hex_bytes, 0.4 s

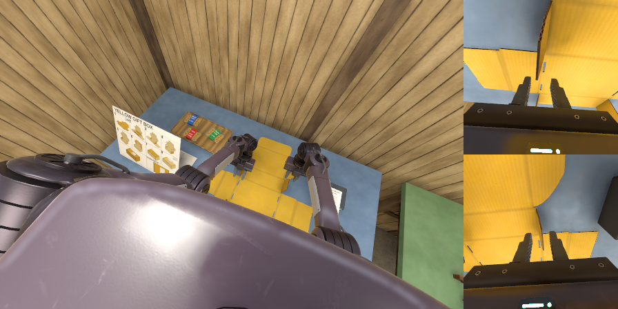R 289 778 295, -7 98 -16, 91 0 -41, 30. L 36 815 318, -18 90 -40, 92 0 -40, 34. Base. Camera 877, 0 88 48, 100 0 0

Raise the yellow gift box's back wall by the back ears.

7FD8028D0800800800BA27F47FE80D800800800B0D800800800
